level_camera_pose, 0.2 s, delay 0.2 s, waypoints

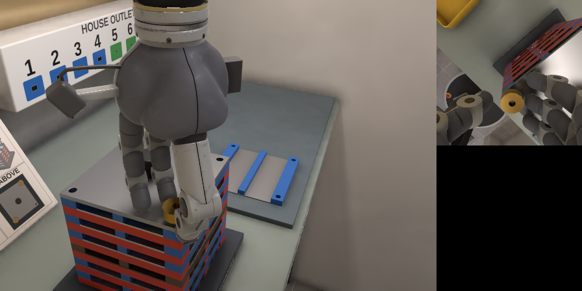R -34 259 313, 1 100 0, -42 1 91, 40, tips 0 -33 175, 30 30 178, 0 30 178, -30 30 178. Base. Camera 462, 2 51 86, 100 -4 0
R492565328501600500458501591040t500500500i500500500m500500500r500500500 B500500500

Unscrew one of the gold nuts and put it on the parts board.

R491565328500600500536500593040r500499499 B500500499
